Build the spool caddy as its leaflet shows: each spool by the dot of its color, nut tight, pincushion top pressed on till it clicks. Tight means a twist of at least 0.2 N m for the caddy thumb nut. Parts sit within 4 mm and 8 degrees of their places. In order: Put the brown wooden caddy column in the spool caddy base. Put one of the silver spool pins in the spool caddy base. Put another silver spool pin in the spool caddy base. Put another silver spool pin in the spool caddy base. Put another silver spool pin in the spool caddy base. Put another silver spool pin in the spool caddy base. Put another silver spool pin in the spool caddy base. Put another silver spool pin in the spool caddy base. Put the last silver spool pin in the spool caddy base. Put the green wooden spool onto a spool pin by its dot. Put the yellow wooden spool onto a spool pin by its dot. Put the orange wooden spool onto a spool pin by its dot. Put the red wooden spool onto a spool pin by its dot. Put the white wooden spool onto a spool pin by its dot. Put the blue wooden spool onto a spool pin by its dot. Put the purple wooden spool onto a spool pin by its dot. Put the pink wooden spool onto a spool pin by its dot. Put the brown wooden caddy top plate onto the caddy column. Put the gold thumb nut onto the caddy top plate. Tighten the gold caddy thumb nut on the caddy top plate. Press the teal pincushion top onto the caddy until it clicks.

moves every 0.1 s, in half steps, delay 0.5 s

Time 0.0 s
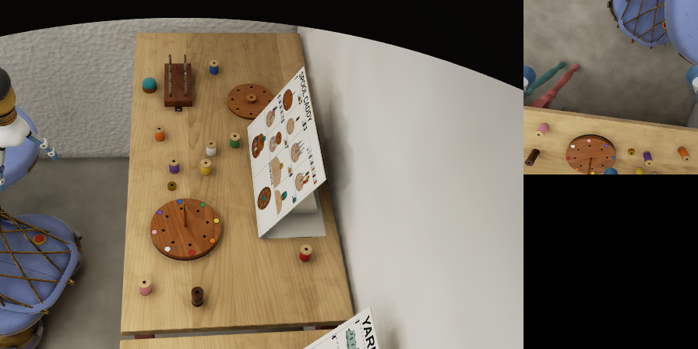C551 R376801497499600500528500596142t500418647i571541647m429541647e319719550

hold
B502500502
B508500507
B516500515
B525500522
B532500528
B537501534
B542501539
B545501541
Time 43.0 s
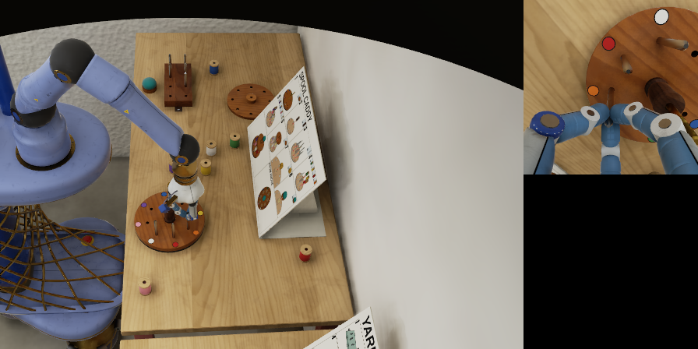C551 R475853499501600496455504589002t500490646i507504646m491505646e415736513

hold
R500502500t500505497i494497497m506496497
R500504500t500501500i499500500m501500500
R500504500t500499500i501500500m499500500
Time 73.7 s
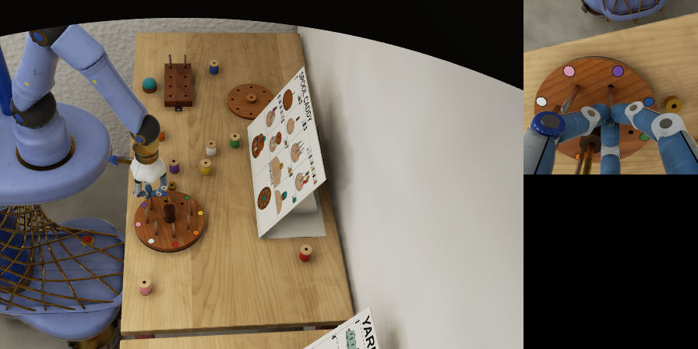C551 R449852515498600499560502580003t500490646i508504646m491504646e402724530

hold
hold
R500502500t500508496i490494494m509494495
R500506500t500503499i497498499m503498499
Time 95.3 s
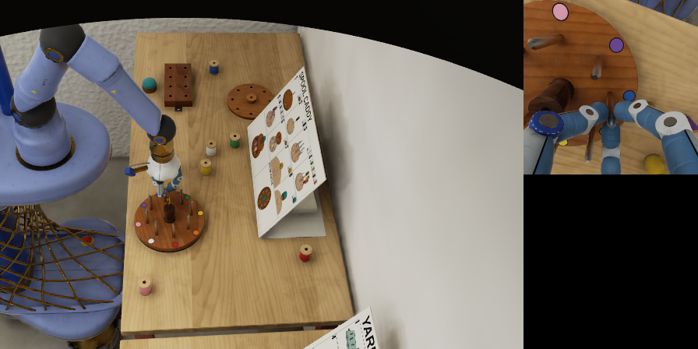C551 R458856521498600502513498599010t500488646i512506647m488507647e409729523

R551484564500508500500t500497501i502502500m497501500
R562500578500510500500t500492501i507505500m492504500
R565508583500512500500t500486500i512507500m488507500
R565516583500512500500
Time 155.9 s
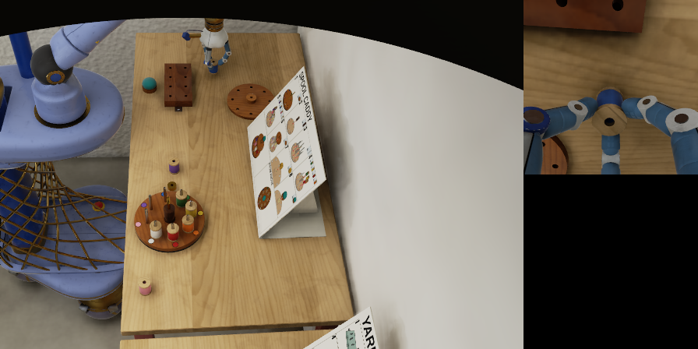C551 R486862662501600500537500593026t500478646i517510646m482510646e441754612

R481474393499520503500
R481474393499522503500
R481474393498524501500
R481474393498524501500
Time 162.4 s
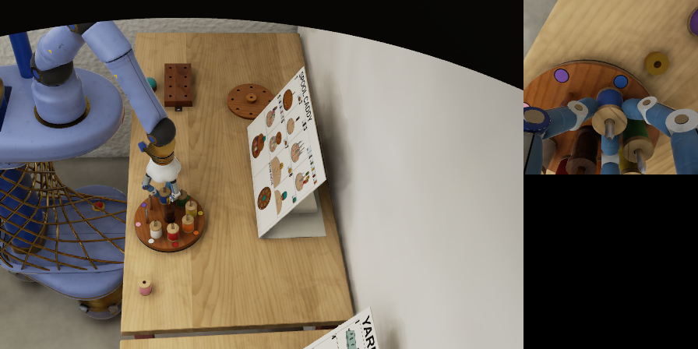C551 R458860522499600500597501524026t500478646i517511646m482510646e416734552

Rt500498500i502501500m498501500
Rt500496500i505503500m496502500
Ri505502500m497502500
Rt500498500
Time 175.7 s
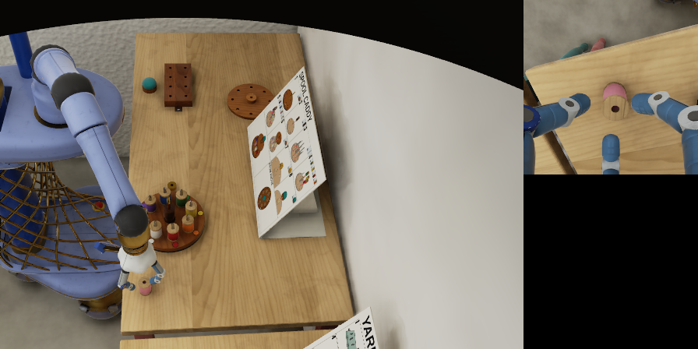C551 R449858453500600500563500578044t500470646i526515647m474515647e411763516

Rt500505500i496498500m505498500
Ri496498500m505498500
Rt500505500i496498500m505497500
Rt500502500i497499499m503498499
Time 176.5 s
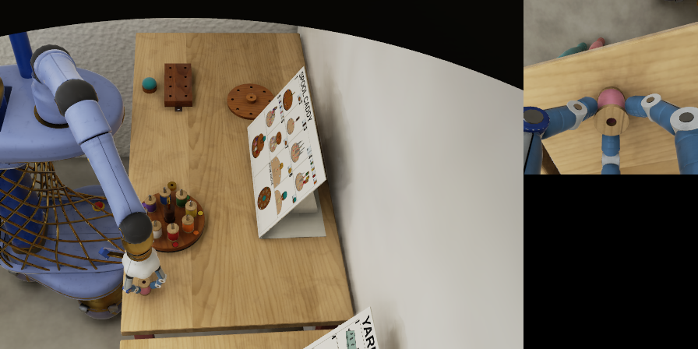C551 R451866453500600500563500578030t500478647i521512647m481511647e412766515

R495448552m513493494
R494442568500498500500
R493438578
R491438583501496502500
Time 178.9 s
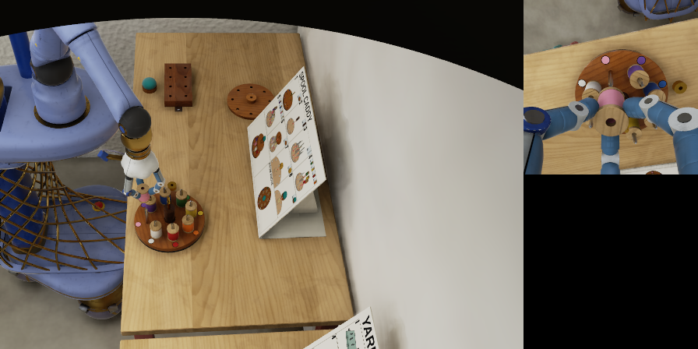C551 R447833503499600500559500581026t500479646i519511646m482510646e400727552

R500522500
R500528500
R498538501
R498546501
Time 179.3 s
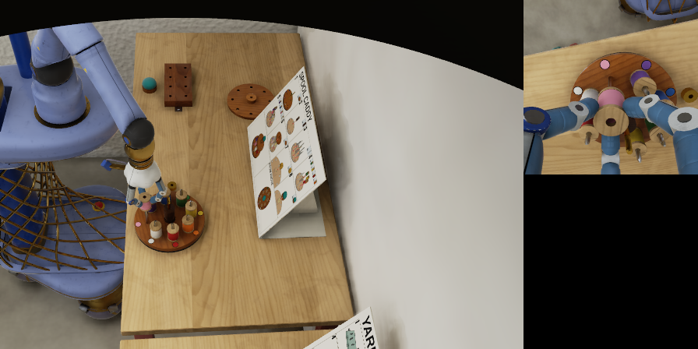C551 R447843503499600500559501581026t500479646i519510646m482510646e403730549

R500546500
R500540500
R500530500
R500520500
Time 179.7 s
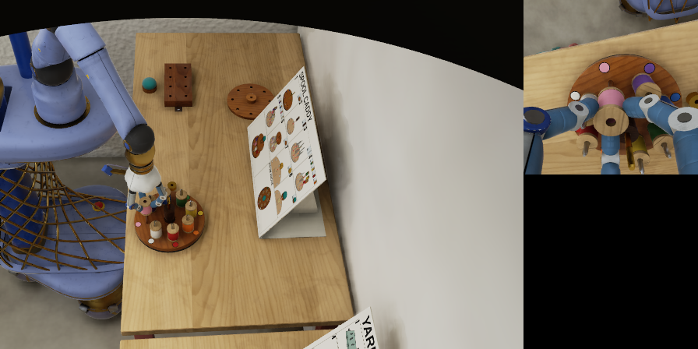C551 R447848503499600499559501581026t500479646i519510646m482510646e405731547

R498510501
hold
hold
R500500500
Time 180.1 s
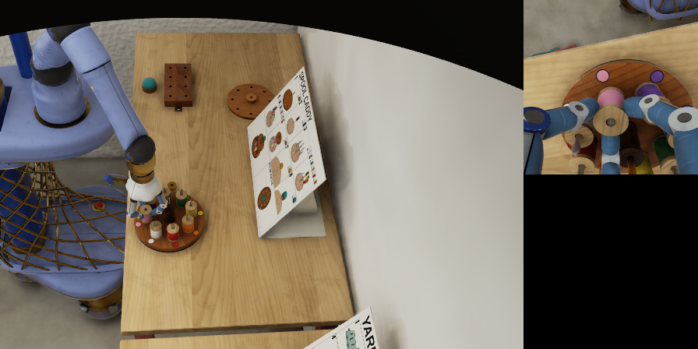C551 R447857503499600500559501581026t500479646i519510646m482510646e408735542

hold
R502502499
R502504499t500508497i491494496m510495496
R502502499t500503499i497498499m503498499
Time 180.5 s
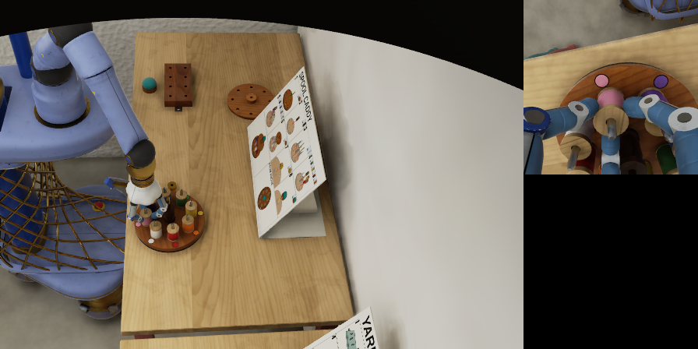C551 R447860503499600499559501581026t500479646i519510646m482510646e409736541

Rt500499500i501500500m499500500
Rt500499500i501501500m499501500
Rt500498500i501501500m499501500
Rt500498500i502501500m498501500
Rt500496500i503502500m497502500
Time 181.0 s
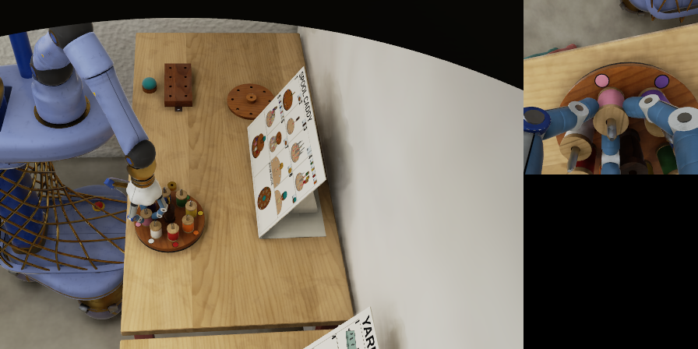C551 R447861503499600499559501581026t500479646i519510646m482510646e409737541

Rt500497500i502501500m497502500
Ri501501500m497502500
Rt500499500
hold
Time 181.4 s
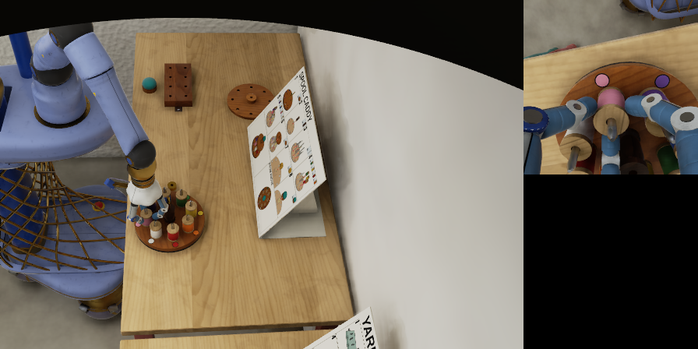C551 R447860503499600499559501581031t500477646i521512646m481511647e409737541

hold
Ri501501500
hold
hold
hold
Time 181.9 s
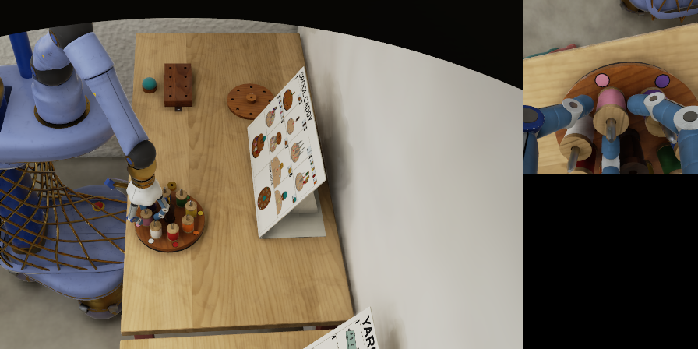C551 R447861503499600499559501581038t500473646i523513646m477514647e409737541

R500496500
R500480500
R500458500
R500436509
R504424521500498500500t500497500i502501500m497501500
R508430538500496500500t500495500i504502500m496502500
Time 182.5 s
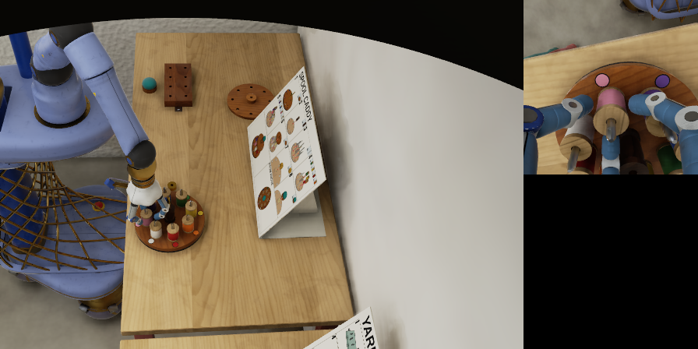C551 R447860503499600499559501581039t500473646i524514647m476514647e409737541

R511448557500496500500i503502500
R514472576502496499500
R518490592503494501500
R522504601503494501500
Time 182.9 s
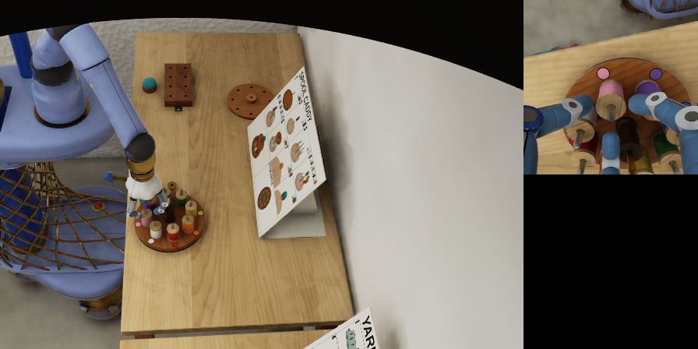C551 R447852503499600499559501581039t500473646i524514647m476514647e406733545

R530514606501494502500
R535518608500494500500
R542518604502494499500
R547516602502494499500
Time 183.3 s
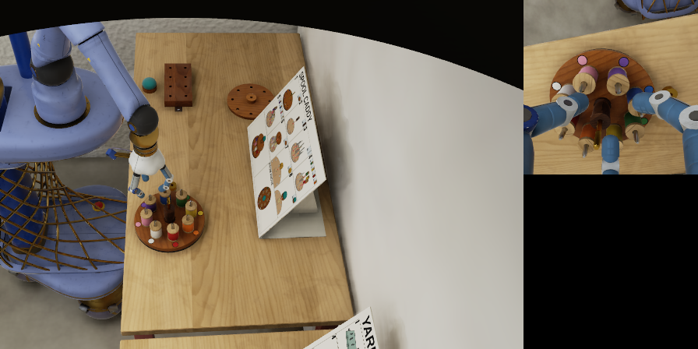C551 R449841512500600498557502582047t500468646i527516647m473515647e402726556

R552518597503492501500
R557518594502492499500
R560518591502492499500
R563516592502492499500
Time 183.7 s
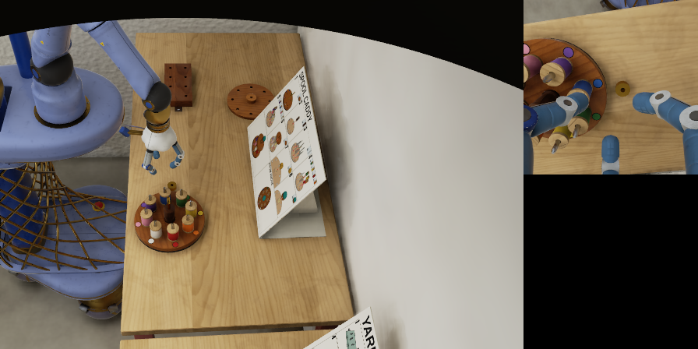C551 R456843537499600498553502585048t500468646i527516647m473516647e403725563

R564518591502492499500
R565518592502492499500
R563518589502494499500
R564518591502494499500
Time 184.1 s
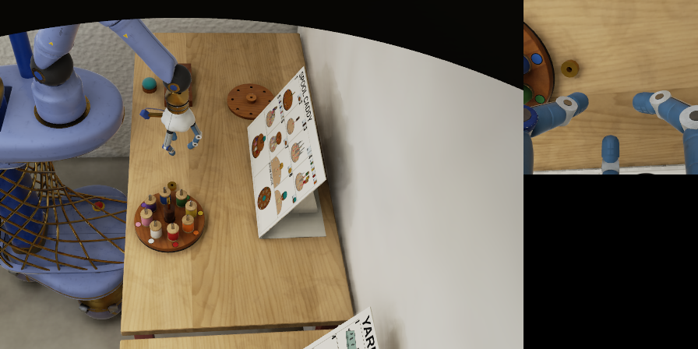C551 R467847557499600499549502587048t500468646i527516647m473516647e411727567

R564518591501492497500
R564518591501492497500
R564518591501494497500
R565518588502494499500
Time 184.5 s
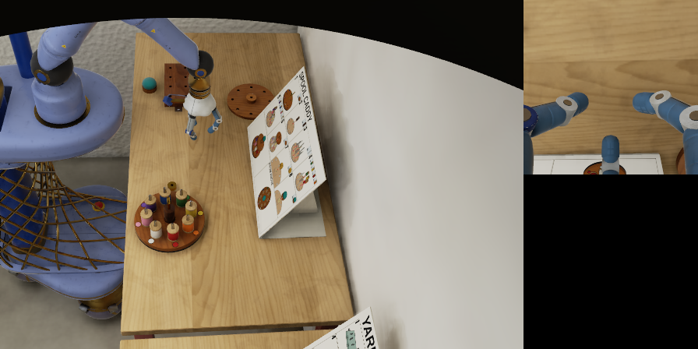C551 R481851576499600499544501590048t500468646i527516647m473516647e423732572

R563516589502494499500
R564516591501494497500
R563516587501494497500
R554516576
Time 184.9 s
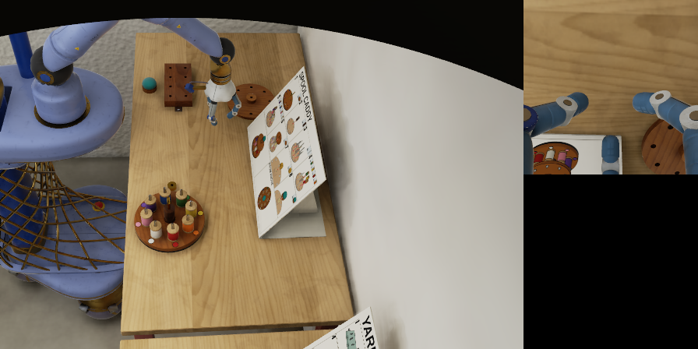C551 R495855596499600499539501592048t500468646i527516647m473516647e435740579

R545514562501498497500
R534508545
R524506530
R512504514
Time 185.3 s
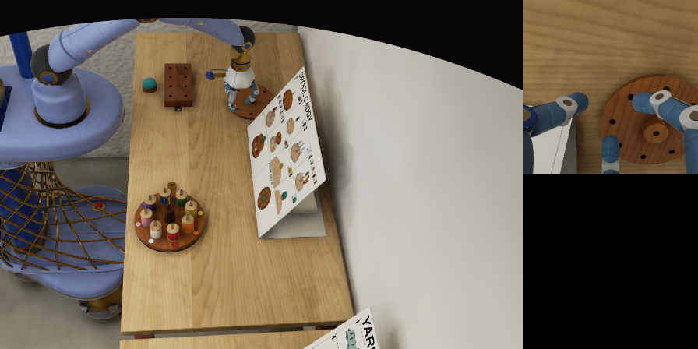C551 R509858615499600499535501594048t500468646i527516647m473516647e446752589

R505500504
hold
hold
R495510498
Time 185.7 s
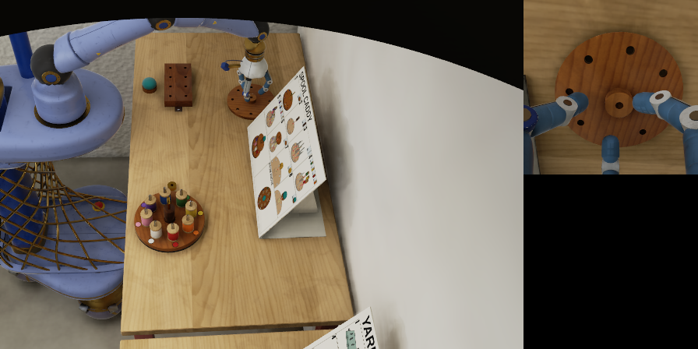C551 R519861629499600499533501594048t500468646i527516647m473516647e452764597

R489522497
R491530496
R495530498t500503500i498498500m503499500
R497526499t500505500i496497500m505498500
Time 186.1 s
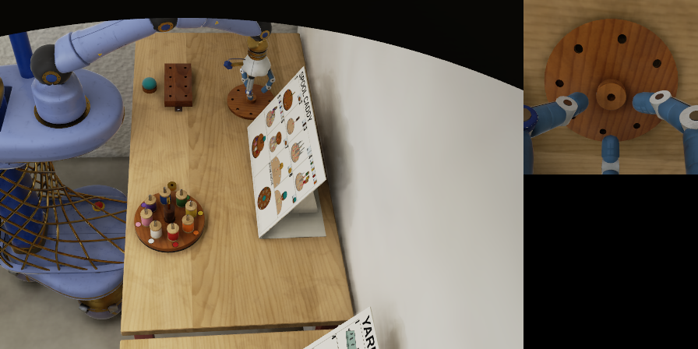C551 R520862631500600500533500594048t500468646i527516647m473516647e453766599

R500518500
R500508500t500505500i496498500m504497500
Rt500505500i496498500m504497500
R498500501t500505500i496498500m504497500
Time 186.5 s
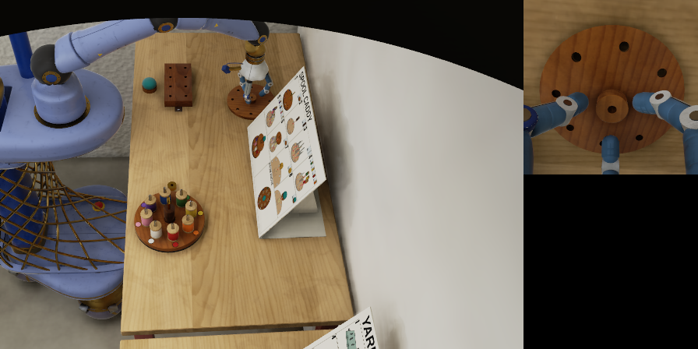C551 R519867630500600500533500594047t500468646i527516647m473516647e453767598

Rt500505500i496498500m505497500
Rt500505500i495498500m501500500
Rt500502500i497498499m504498499
Rt500506497i491495496m510494495
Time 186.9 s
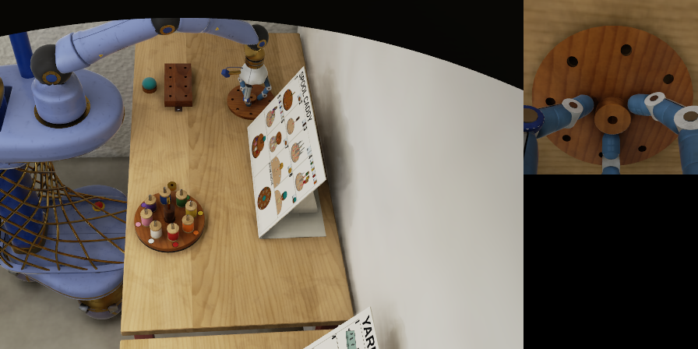C551 R519870630500600500533500594038t500473646i524513647m477514647e454769599

R500498500t500508495i488493493m514492493
R499482498i488493494
R495462494i489494495
R479446477500502500500t500508497m512494495
R461442459500504500500t500509497i488494495m513494494
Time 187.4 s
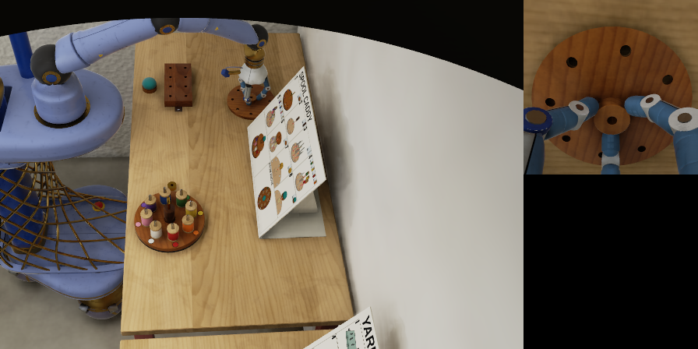C551 R518870630500600500533500594030t500478647i520512647m479512647e454769599

R443448442500508500500t500510496i487493493m515493493
R433460431500510500500t500512495i485492492m516492492
R431468423501510502500i484491492m517491492
R436472418499510503500
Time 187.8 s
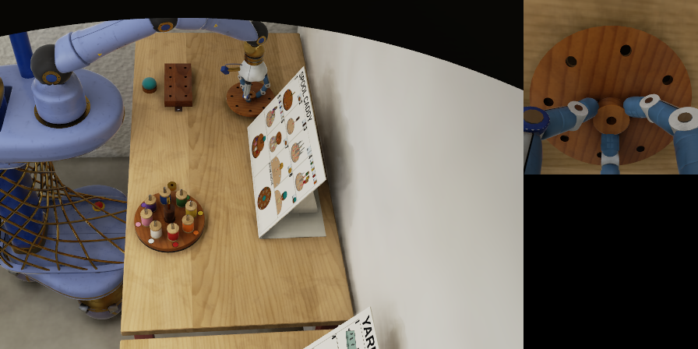C551 R517865629500600500533500594028t500479646i520511646m480511646e453766598

R439474412499512503500
R446474408499512503500
R452474406499512503500
R457474403499512503500
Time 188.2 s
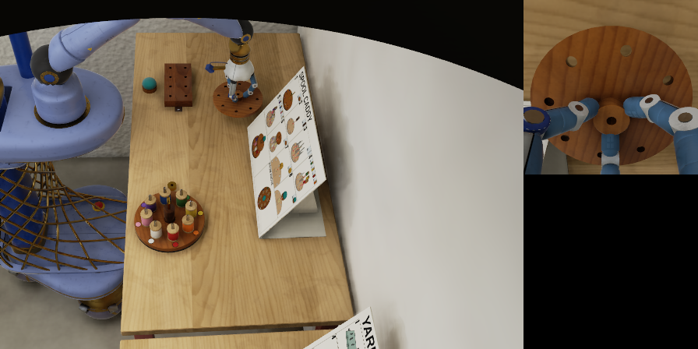C551 R505855617501600500539499592027t500479646i519511646m481511646e444750590

R461476401501514502500
R466476398500514500500
R468474397498514501500
R470474401498512501500
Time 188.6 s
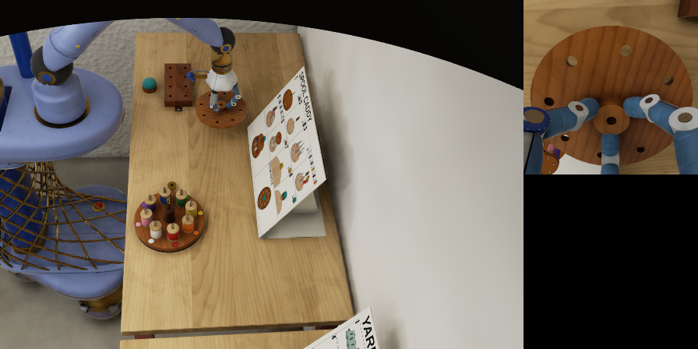C551 R493850598501600500546500589027t500479646i519511646m481511646e432738582

R469474399498512501500
R469474397498514501500
R470476401499514503500
R469476399500512500500
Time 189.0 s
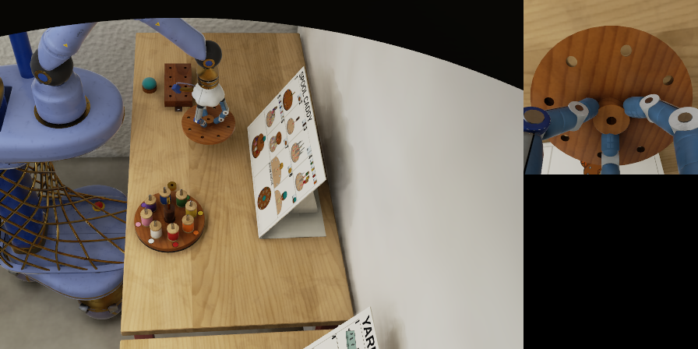C551 R485846580501600501554499584027t500479646i519511646m481511646e422731574

R469476399500512500500
R469474397498512501500
R470476398498512501500
R470478401498510501500
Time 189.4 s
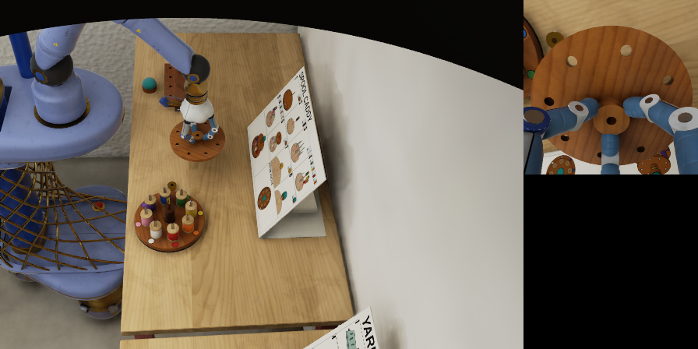C551 R477839556500600500563500578027t500479646i519511646m481511646e414728568

R468482402498510501500
R470488403498508501500e492510462
R475502416500508500500
R480514434500506500500
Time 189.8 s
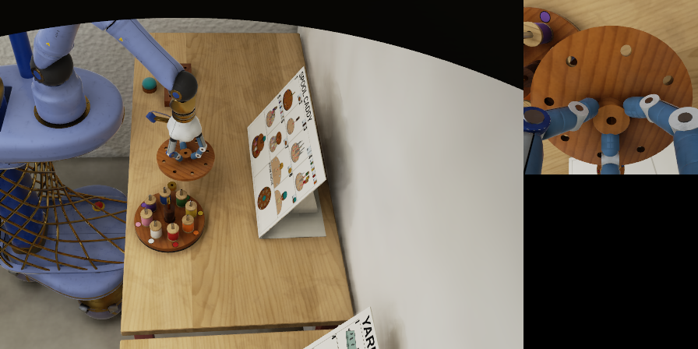C551 R471834535500600500569500572027t500479646i519511646m481511646e409727563

R487522462
R494524483
R498516496
R500506500
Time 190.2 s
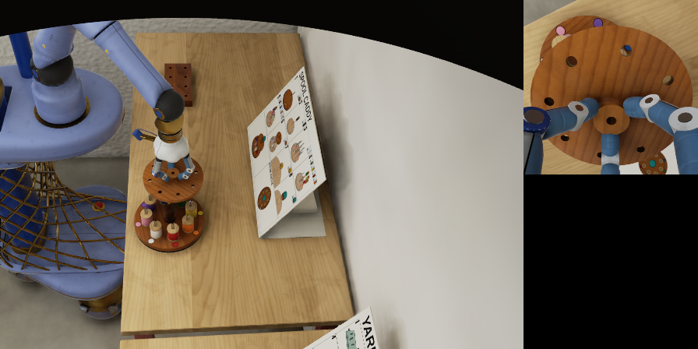C551 R464831514500600500574500567027t500479646i519511646m481511646e407728557

hold
hold
hold
R500502500
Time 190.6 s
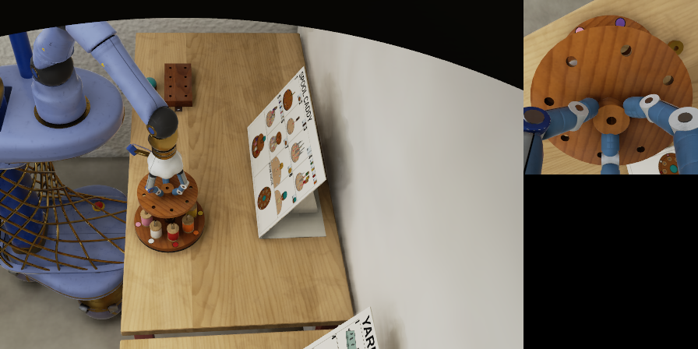C551 R462836507500600501575500566027t500479646i519511646m481511646e408731551

R502508499499498498500
R502510499
R500510500
R500510500497500499500
R500512500
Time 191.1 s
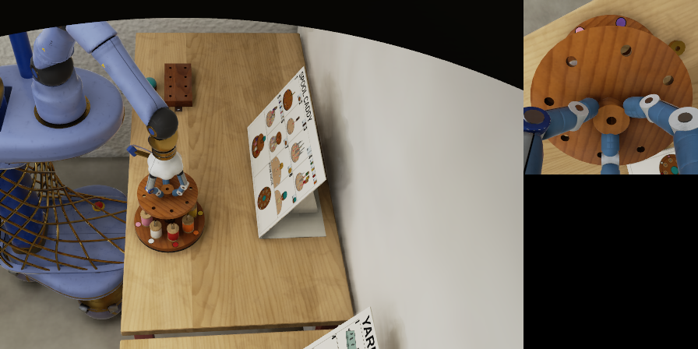C551 R462837507500600500575500566027t500479646i519511646m481511646e408731551

R500512500
R500510500
R500510500
R500510500
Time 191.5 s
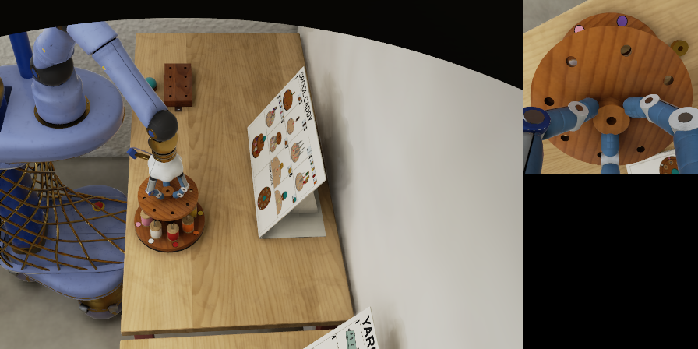C551 R462839507501600500575500567027t500479646i519511646m481511646e409731550

R500510500
R500510500
R500510500
R500510500
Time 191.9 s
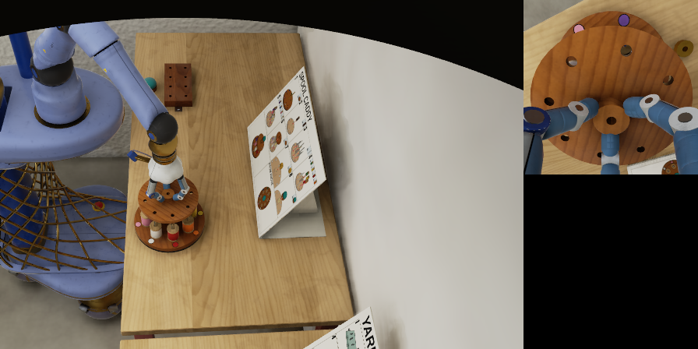C551 R462841507501600499575500567027t500479646i519511646m481511646e410732550

R500510500
R500512500
R500512500
R498510501
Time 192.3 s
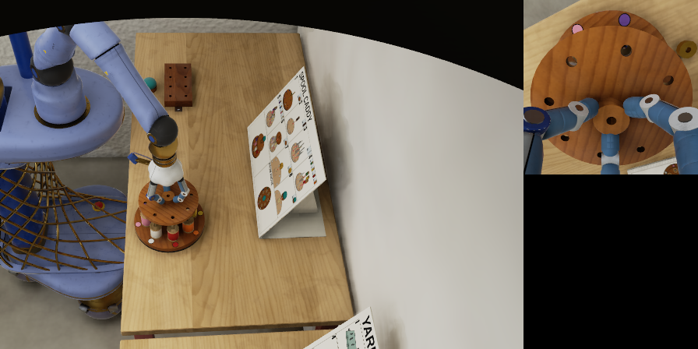C551 R462844507501600499575500567027t500479646i519511646m481511646e410733549

R500498500
R500498500
hold
hold
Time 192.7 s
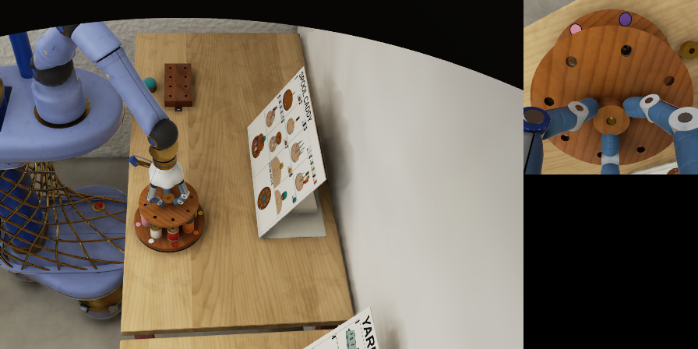C551 R462846507501600499575500567027t500479646i519511646m481511646e411734548

hold
hold
hold
R499500503
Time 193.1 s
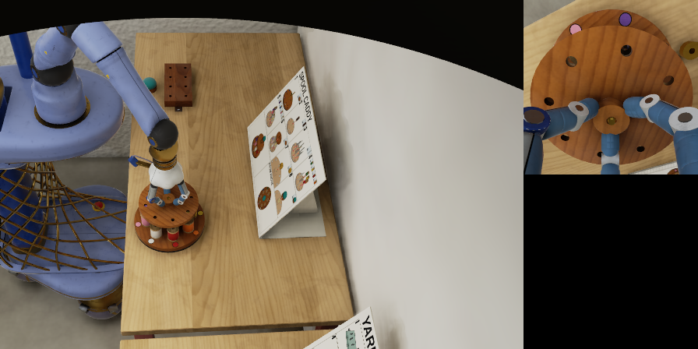C551 R462846507501600499575500567027t500479646i519511646m481511646e411734548

R500500504
R502500504
R503500501i485492493
R501502502
R500504500
R500508500
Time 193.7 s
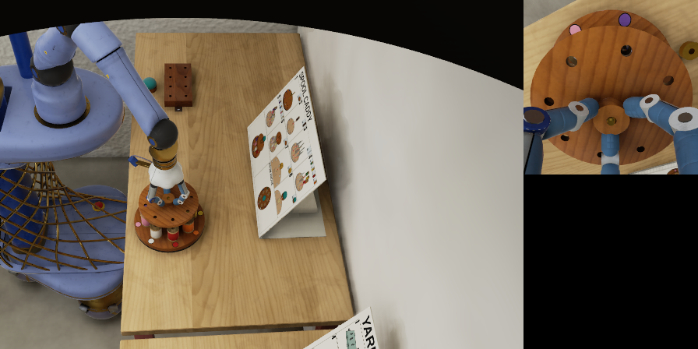C551 R462846507501600499575500567027t500479646i519511646m481511646e411734548

R501510502
R501512502
R501512502
R501512502
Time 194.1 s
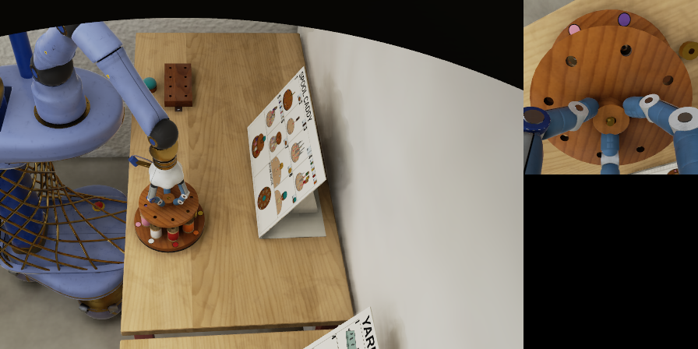C551 R462847507501600499575500567027t500479646i519511646m481510646e412734548

R501512502
R501510502
R501506502
hold
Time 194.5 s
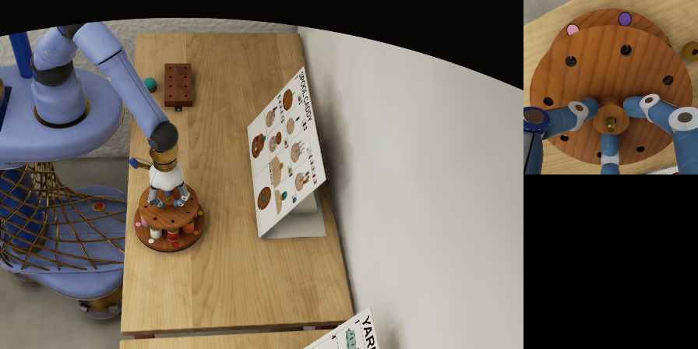C551 R462849507501600499575500567027t500479646i519511646m481510646e412734547

hold
R501502502t500510496i488494495m513493494
R501504502t500503499i496498499m504498499
R500504500t500499500i501500500m500501500
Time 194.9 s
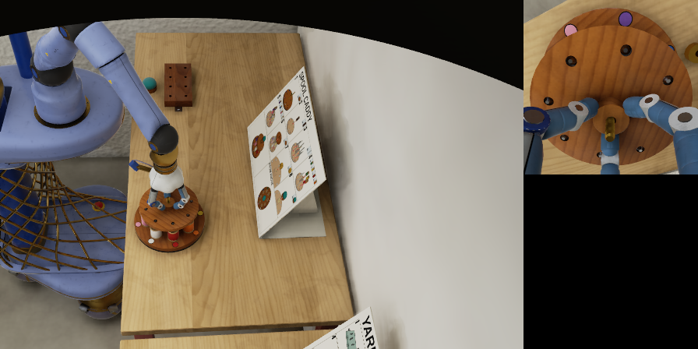C551 R462851507501600499575500566027t500479646i519511646m481510646e413735546

Rt500499500i501501500m499501500
Rt500499500i502501500m499501500
Rt500498500i502501500m498501500
Rt500496500i504502500m496503500
Rt500495500i504503500
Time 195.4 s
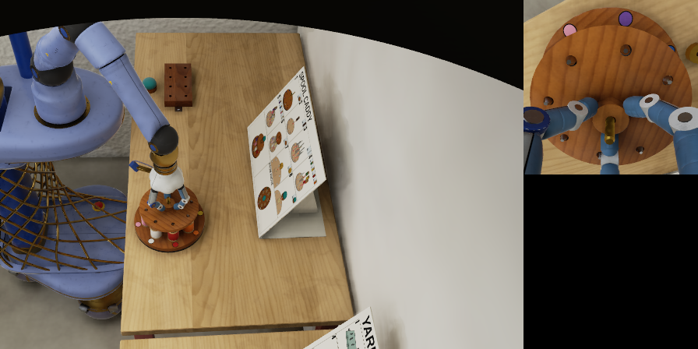C551 R462852507501600499575500567029t500478646i520511646m480510647e414736546

Ri504504500
R500498500i503503500
R501484502i503503501
R499470503i500500501
R499464512502506499500i499499500
R498464523503514501500
